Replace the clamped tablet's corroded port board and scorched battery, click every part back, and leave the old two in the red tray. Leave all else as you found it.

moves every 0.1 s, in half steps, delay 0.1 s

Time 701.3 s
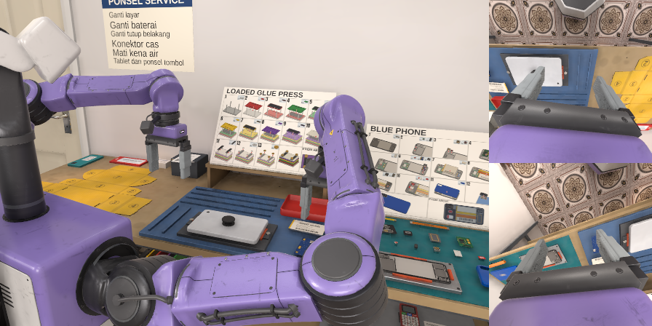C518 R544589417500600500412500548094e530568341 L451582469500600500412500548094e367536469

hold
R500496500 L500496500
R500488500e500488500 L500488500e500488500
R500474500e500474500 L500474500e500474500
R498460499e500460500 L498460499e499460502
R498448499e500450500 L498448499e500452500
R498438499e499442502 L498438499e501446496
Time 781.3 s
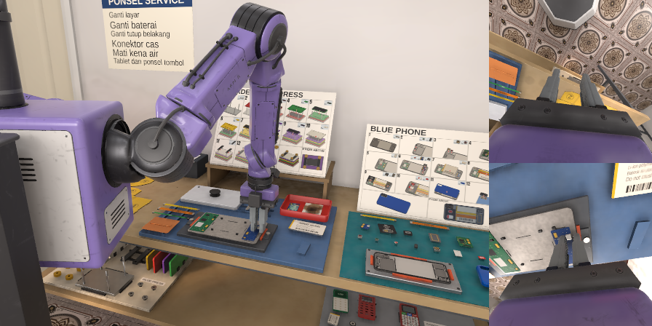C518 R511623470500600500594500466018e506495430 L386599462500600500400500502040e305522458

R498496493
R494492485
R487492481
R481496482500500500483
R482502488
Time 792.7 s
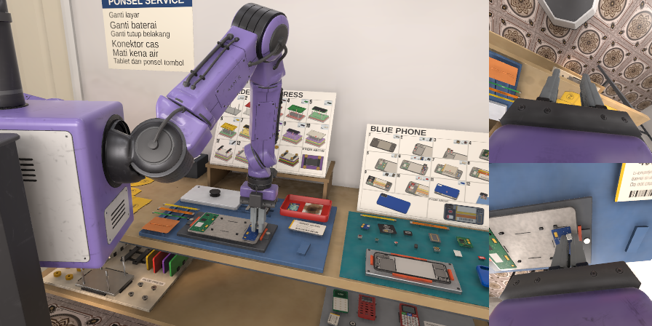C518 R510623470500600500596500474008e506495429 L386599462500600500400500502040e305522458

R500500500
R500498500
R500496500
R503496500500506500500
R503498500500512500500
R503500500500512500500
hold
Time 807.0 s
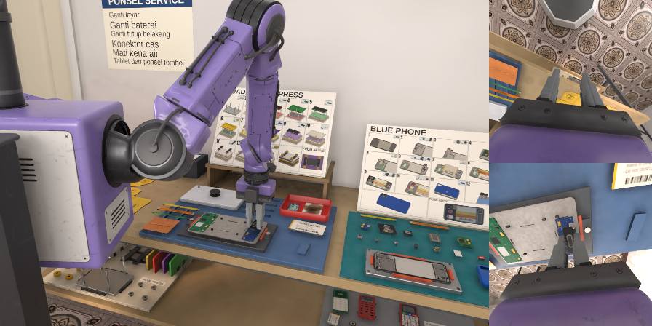C518 R508619466500600501595500468015e504491426 L386599462500600500400500502040e305522458

Re499504507
hold
R500502500
hold
hold
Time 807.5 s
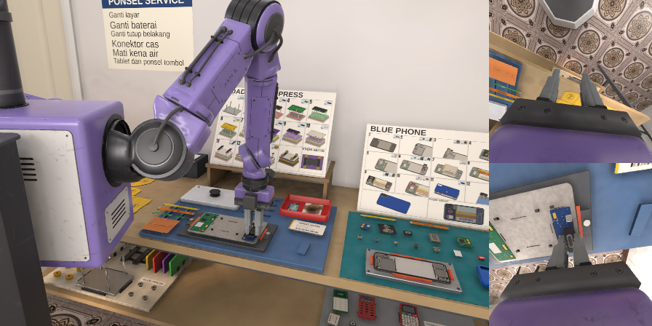C518 R507621463500600500595500468015e503491427 L386599462500600500400500502040e305522458

R498506499
R497512497500502500500
R497516497
R498518499
R498516499
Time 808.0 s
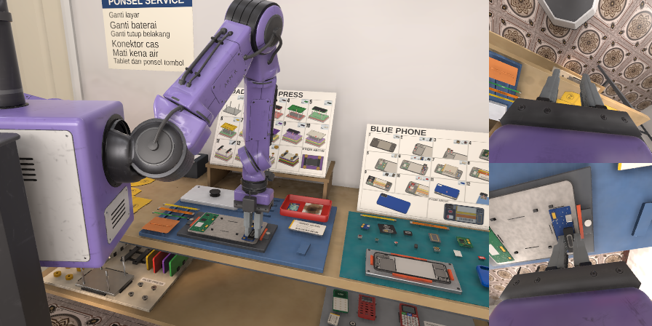C518 R507623463500600500595500468015e503492428 L386599462500600500400500502040e305522458

R497518500
R497520500
hold
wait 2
R498510499
R498504499500500503510
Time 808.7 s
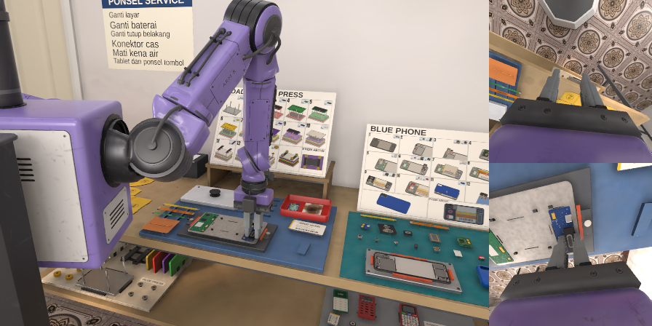C518 R507623463501600500595499467015e503492429 L386599462500600500400500502040e305522458

R498502499500500503507
hold
hold
R500500500
R502490501500506500500
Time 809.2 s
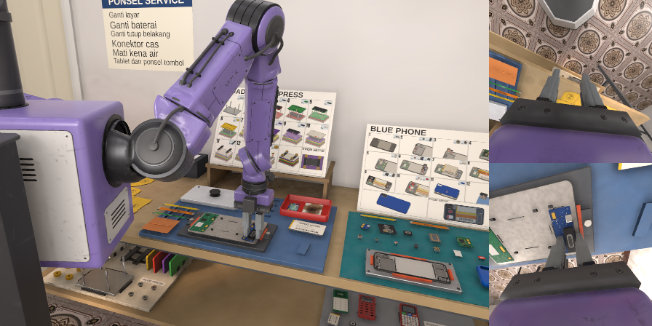C518 R507623463500600500595500467022e504492428 L386599462500600500400500502040e305522458

R505478504500514500500
R516474508500526500500
R528476510500538500540
R537484515500544500540e500498497
R543490517498548499540e500502503
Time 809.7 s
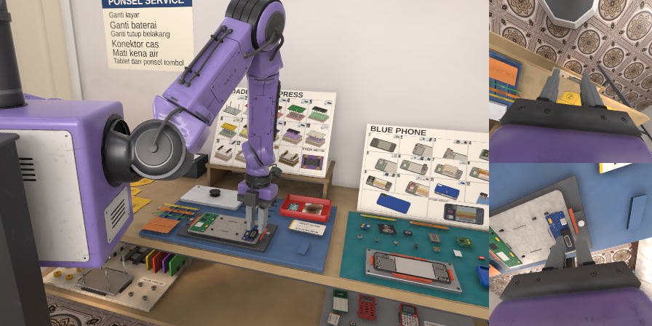C518 R510619464500600501588500452037e504491425 L386599462500600500400500502040e305522458

R544494518498548499515e501506508
R542496519500548500500e505510507
R542498519500546500500e505510509
R543500517500546500500e513514506
R544500518500546500500e519516502
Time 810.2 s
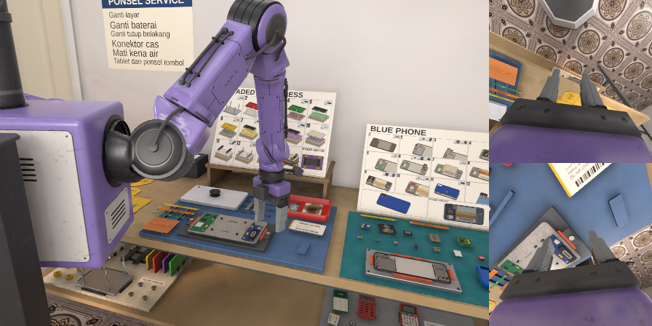C518 R519618468500600500565500424067e505492426 L386599462500600500400500502040e305522458

R543500517500548500500e519516502
R543500517500548500500e516516503
R543500517500548500500e519518502
R543500517500548500500e517518504
R543500517500548500500e520520501
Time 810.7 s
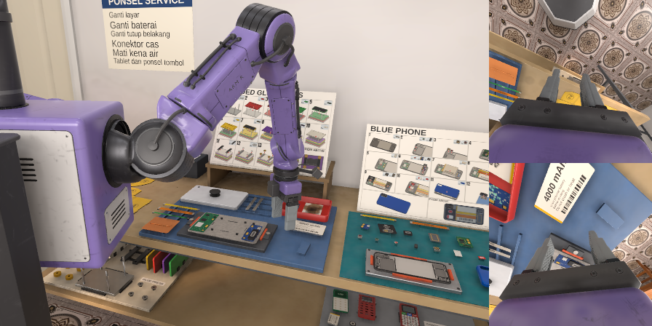C518 R529618472500600500534500406067e509495426 L386599462500600500400500502040e305522458

R543502517500546500500e520520501
R543502517500546500500e517520504
R543502517500546500500e515520507
R543502517498548499500e517522504
R542504519498548499500
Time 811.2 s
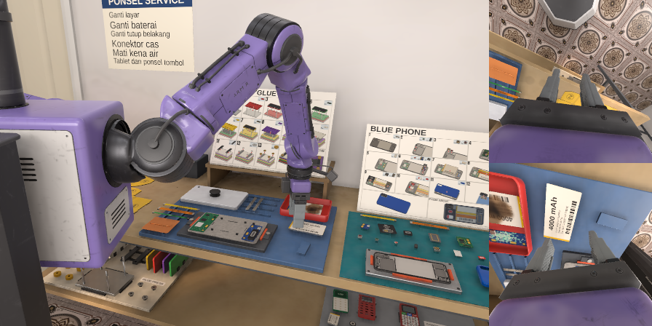C518 R538618476499600500499500400067e513500427 L386599462500600500400500502040e305522458

R540508517500546500500e519526505
R535512513501542498500e519526502
R530514511501536498500e517524501
R518516507500526500500e513522503
R509518505500516500500e512518502
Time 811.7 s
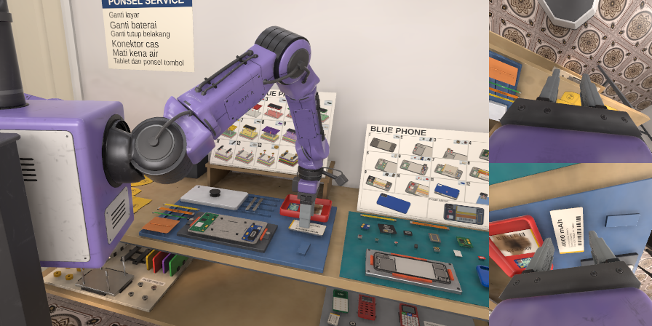C518 R546620479500600500467500406067e517505428 L386599462500600500400500502040e305522458

R502520501e513518500
R500522500e513516497
R500516500
R500508500
hold
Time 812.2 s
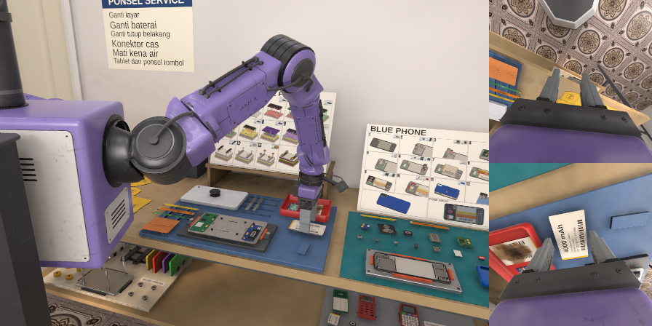C518 R547624480500600500462500407067e519509428 L386599462500600500400500502040e305522458

hold
hold
R500504497
R500510497
hold
hold
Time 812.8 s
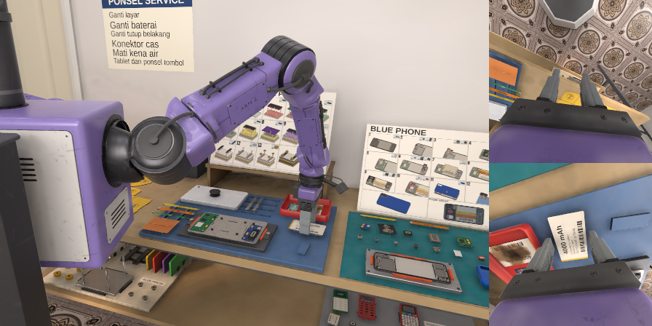C518 R547626479500600500462500407067e520510428 L386599462500600500400500502040e305522458

hold
R500500500500500500460
R501500498500500500460
R501500498500500500490
R501500498500500500490
R498496499500500500490
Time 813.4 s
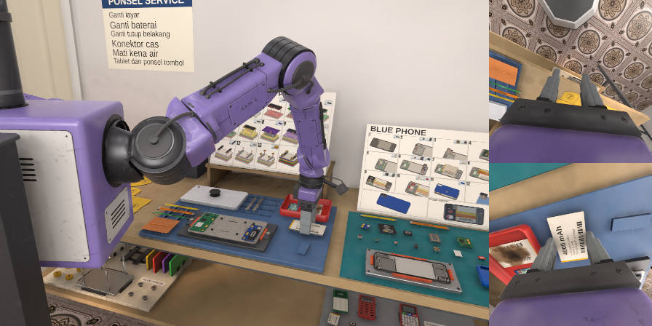C518 R547626479500600500462500407057e520510428 L386599462500600500400500502040e305522458

R493480499
R483460499
R450452498500498500500
R413456496500496500500
R386472494
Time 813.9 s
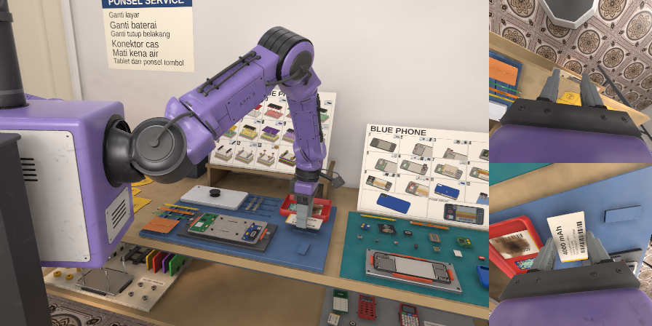C518 R542620479500600500463500407057e518506427 L386599462500600500400500502040e305522458

R374486493499496502500
R371496493499496502500
R371498493499496502500e440462526
R371500493500496500500e435466529
R371500490500496500500e433470528
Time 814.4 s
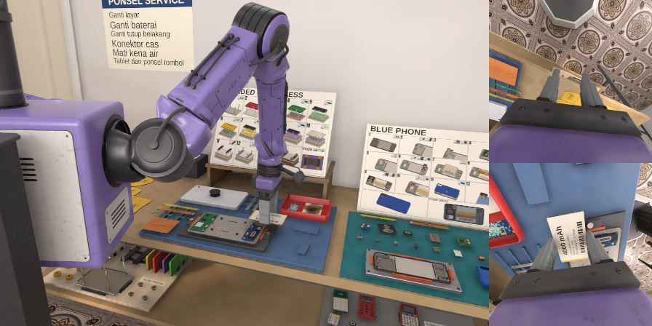C518 R515617478500600500466500406057e506495429 L386599462500600500400500502040e305522458

R378506491499496502500
R390512493500496503500e456492526
R420522497e473504527
R450526498
R478520498
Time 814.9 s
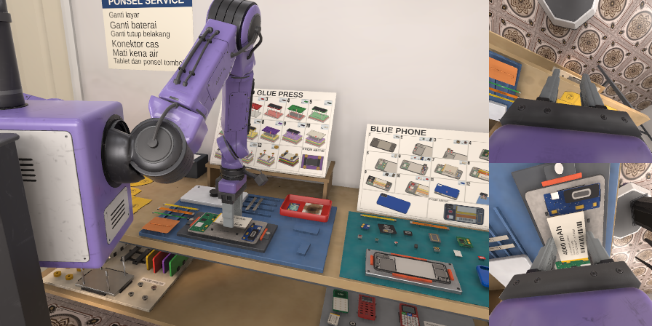C518 R492620476500600500468500405057e494491436 L386599462500600500400500502040e305522458

hold
R498504499
R500500500
hold
hold
hold
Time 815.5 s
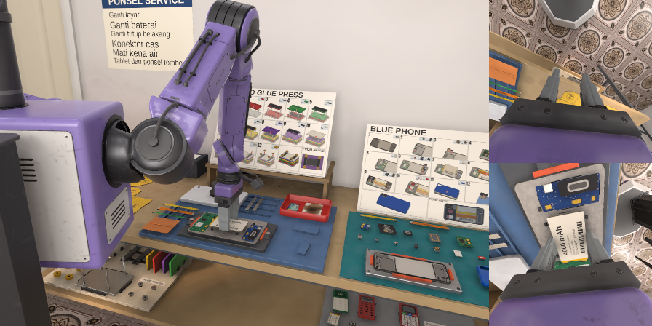C518 R490622476500600500468500405057e493492438 L386599462500600500400500502040e305522458

R502502501
R500506503
R500508503
hold
hold
R500500500500500500510
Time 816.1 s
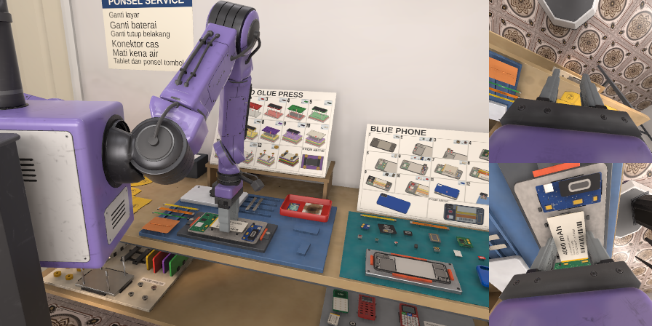C518 R490623476500600500468500405057e493493439 L386599462500600500400500502040e305522458

hold
hold
hold
hold
R500490500
R500482500
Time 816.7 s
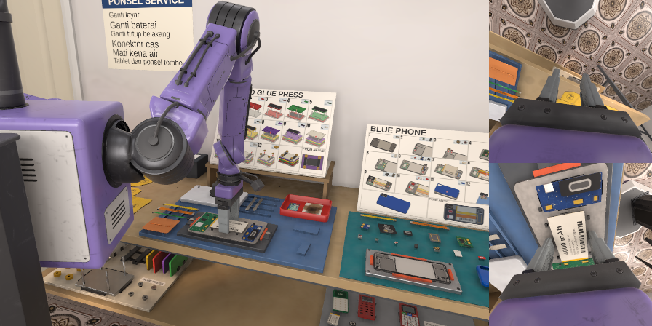C518 R490623476500600500468500405067e493493439 L386599462500600500400500502040e305522458

R500482500
hold
hold
R500502500500500500467
R500506500
